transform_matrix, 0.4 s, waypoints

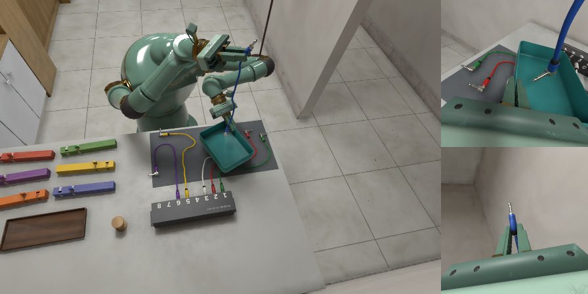R 693 44 529, 84 42 34, 47 -88 -8, 12. L 627 109 78, 87 2 -50, 2 -100 0, 3. Camera 1132 -347 970, -43 33 -84, 54 84 6
right matrix: -0.263 0.468 0.843 0.693 -0.225 -0.880 0.418 0.044 0.938 -0.080 0.337 0.529; gripper: 0.012
left matrix: 0.496 0.023 0.868 0.627 0.013 -1.000 0.019 0.109 0.868 0.002 -0.496 0.078; gripper: 0.003

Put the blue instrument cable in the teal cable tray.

right matrix: -0.269 0.223 0.937 0.759 0.153 -0.951 0.270 0.009 0.951 0.216 0.221 0.394; gripper: 0.000
left matrix: 0.493 0.024 0.870 0.627 0.016 -1.000 0.019 0.109 0.870 0.004 -0.494 0.079; gripper: 0.000
